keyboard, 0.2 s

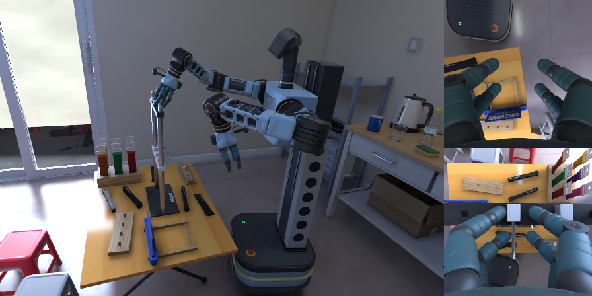R -260 314 1181, -44 89 -13, -35 -4 94, 27, tips 19 -22 131, 19 21 131, -19 19 131, -19 -18 131. L 63 433 853, 30 95 6, 19 0 -98, 46, tips 19 31 131, 19 -31 131, -19 -31 131, -19 31 131. Base. Camera 1303, 3 40 91, 100 -6 0

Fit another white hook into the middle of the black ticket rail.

R> d1 r25 w1 ring 0 -1 0
